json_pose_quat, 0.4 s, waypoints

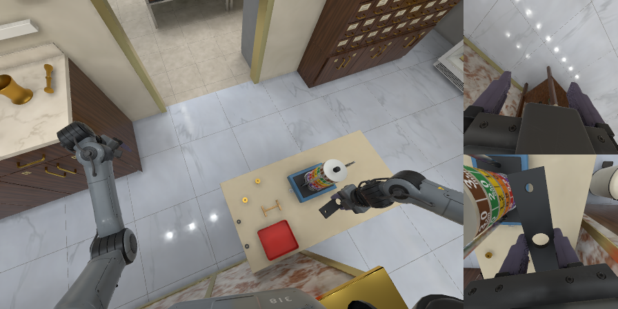R 250 -465 252, 1 0 -100, -89 -46 0, 41. L 508 431 332, 0 0 -100, 81 -58 0, 94. Base. Camera 216 -6 1013, 36 -4 -93, -11 -99 0
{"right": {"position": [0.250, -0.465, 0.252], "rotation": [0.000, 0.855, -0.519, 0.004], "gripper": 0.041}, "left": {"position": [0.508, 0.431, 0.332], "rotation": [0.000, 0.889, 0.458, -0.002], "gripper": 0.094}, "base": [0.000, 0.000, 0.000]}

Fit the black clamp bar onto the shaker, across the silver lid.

{"right": {"position": [0.331, -0.479, 0.333], "rotation": [0.001, 0.802, -0.597, 0.002], "gripper": 0.026}}
